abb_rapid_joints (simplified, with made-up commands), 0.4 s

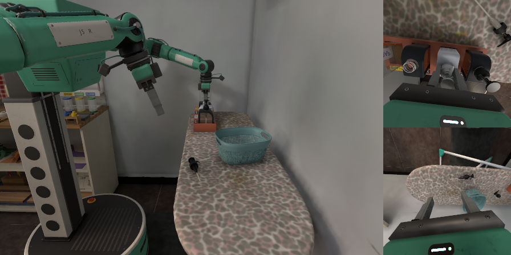R joints 65 73 -64 136 72 -83 47, 461 -297 1004, 33 8 -94, -25 97 0, 71. L joints 74 56 -91 89 81 -76 -150, 613 387 843, 0 0 -100, -6 -100 0, 32. Torso joints 649. Base. Camera 579 -910 1170, -4 94 -35, 100 4 -1
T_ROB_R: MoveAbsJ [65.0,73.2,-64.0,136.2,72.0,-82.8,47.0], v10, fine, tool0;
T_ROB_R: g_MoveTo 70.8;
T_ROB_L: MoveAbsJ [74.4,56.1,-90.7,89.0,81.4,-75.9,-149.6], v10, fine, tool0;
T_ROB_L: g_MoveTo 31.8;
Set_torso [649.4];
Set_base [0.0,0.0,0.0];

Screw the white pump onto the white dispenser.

T_ROB_R: MoveAbsJ [65.1,73.2,-63.9,136.2,72.1,-82.9,46.9], v10, fine, tool0;
T_ROB_L: MoveAbsJ [74.5,56.1,-90.8,88.8,81.6,-76.1,-155.3], v10, fine, tool0;
T_ROB_L: g_MoveTo 47.2;
Set_base [0.0,0.1,0.0];
